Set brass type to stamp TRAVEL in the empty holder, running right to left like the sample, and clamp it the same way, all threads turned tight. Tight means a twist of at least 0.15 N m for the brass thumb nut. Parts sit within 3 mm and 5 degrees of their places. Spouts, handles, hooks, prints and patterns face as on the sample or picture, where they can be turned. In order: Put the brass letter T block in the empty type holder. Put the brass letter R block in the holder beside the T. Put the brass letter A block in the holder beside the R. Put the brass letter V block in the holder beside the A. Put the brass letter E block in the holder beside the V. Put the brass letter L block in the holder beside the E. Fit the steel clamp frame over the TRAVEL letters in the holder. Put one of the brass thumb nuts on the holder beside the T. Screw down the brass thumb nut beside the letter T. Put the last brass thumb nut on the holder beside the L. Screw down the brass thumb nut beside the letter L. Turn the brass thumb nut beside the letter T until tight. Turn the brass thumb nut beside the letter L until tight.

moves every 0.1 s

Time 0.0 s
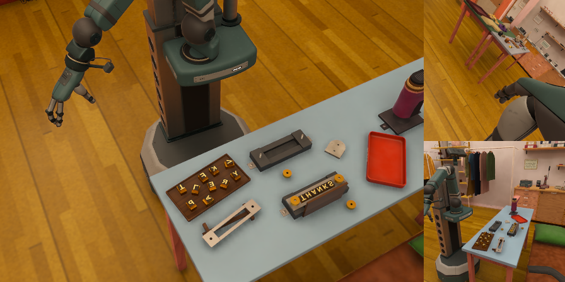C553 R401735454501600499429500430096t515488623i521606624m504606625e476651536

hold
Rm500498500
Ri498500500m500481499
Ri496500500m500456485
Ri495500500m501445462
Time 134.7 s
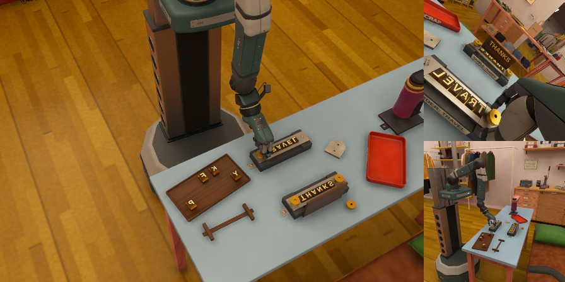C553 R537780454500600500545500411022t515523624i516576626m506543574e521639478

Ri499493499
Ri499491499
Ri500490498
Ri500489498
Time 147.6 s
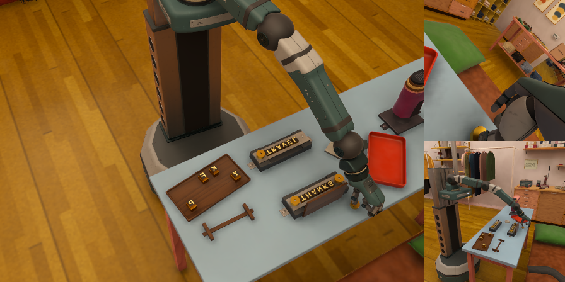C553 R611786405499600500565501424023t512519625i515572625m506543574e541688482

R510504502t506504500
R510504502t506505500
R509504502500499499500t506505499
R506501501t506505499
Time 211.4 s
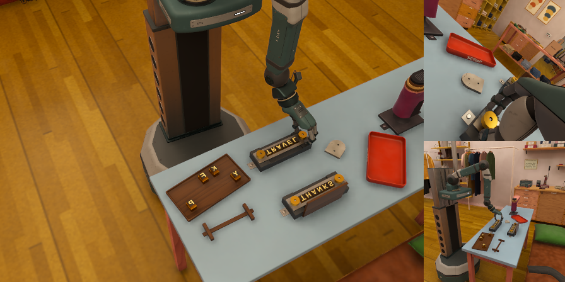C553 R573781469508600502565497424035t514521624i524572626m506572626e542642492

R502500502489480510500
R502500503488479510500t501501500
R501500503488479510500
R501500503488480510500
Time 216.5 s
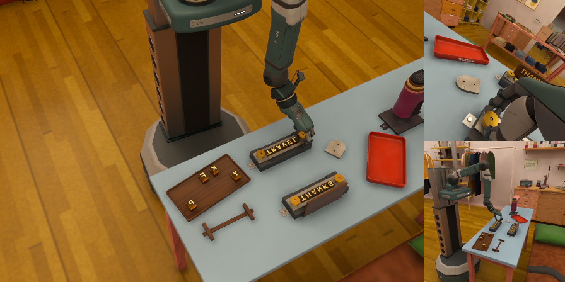C553 R573781469518598510550500413020t510528623i525562626m507566625e542642491

R499497499t500495500i500504500m500504500
R499493499t503488500i501515499m500513500
R499487498t504489501i500516499
R496481492500503499500t504493500i499510499m500506500
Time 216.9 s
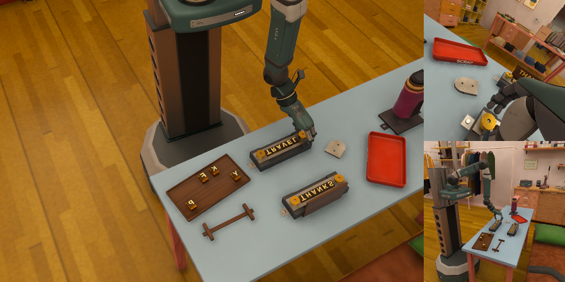C553 R572778469518598510549500413043t512518624i525575625m507576625e541639492

R493476484501506498500t503498500i498502500
R490477479501508498500
R489481477501509498500
R490485479501508498500i500499500
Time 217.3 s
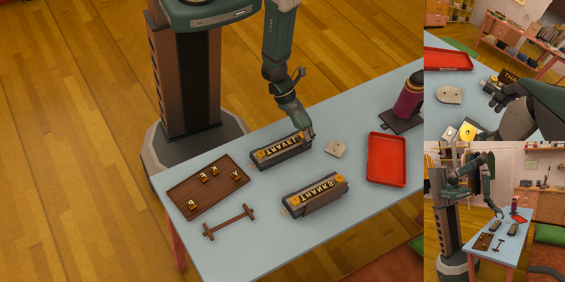C553 R569769461522597509540500408046t514516624i524577625m507577625e534631491

R492488482501507498500t501501501
R495493488
R497497495
R499500499500500500500
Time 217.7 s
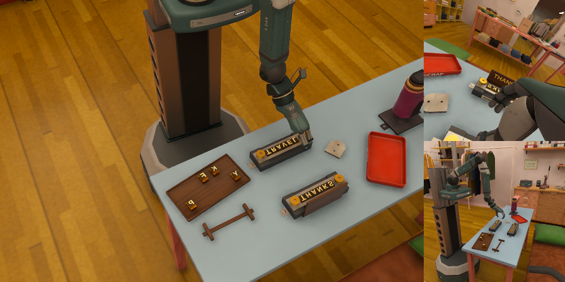C553 R567765456524597509534500406045t515517625i524577625m507577625e531629490

hold
hold
hold
hold
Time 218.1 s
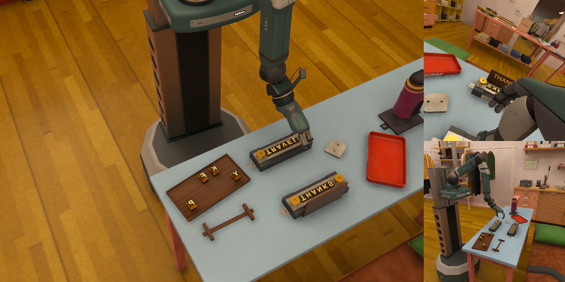C553 R567766456524597509533500406045t515517625i524577625m507577625e531629490

hold
hold
hold
hold
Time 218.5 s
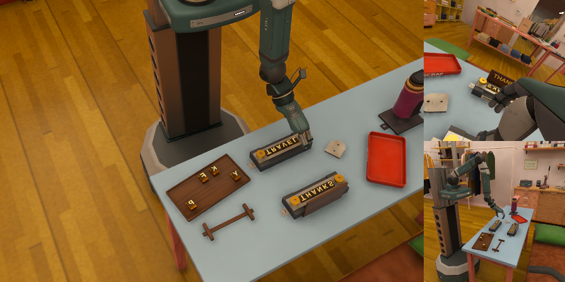C553 R567766456524597509534500406045t515517625i524577625m507577625e531629490

done
